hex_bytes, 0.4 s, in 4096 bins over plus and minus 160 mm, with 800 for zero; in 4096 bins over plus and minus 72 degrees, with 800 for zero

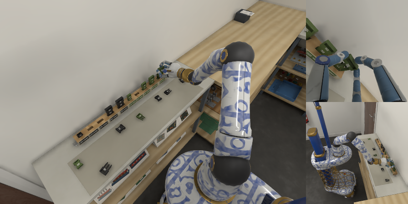R 37 645 813, -67 25 70, 53 -50 69, 32, tips 0 -32 147, 2 1 142, -33 18 147. Base. Camera 793, -2 77 64, 100 2 0

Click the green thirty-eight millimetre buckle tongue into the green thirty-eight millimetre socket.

7B88858F87FC8327C7E1C800800800800800800800800800800800800
